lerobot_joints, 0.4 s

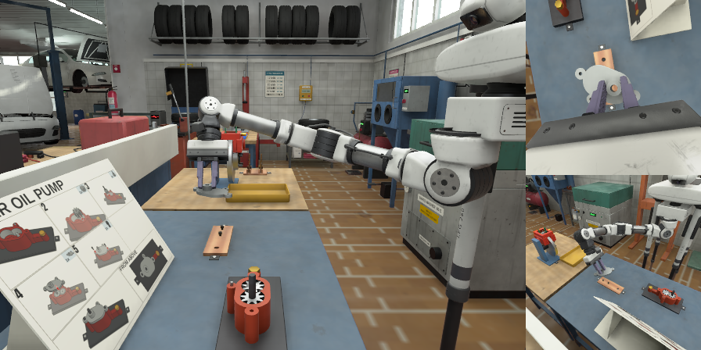R joints 51 94 -73 60 116 -103 101, 828 -123 153, -6 50 -86, 99 12 0, 25. Torso joints 531. Base. Camera 605 741 383, 8 -97 -23, -100 -8 0
{"j1.pos": 50.6, "j2.pos": 93.9, "j3.pos": -72.9, "j4.pos": 60.0, "j5.pos": 115.8, "j6.pos": -103.0, "j7.pos": 100.7, "grip.pos": 23, "t1.pos": 530.5, "forward.pos": 0.0, "left.pos": 0.0, "turn_left.pos": 0.0}

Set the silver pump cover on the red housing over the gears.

{"j1.pos": 50.9, "j2.pos": 95.5, "j3.pos": -75.9, "j4.pos": 68.2, "j5.pos": 121.7, "j6.pos": -106.6, "j7.pos": 91.5, "grip.pos": 16, "t1.pos": 534.7, "forward.pos": 0.0, "left.pos": 0.0, "turn_left.pos": 0.0}
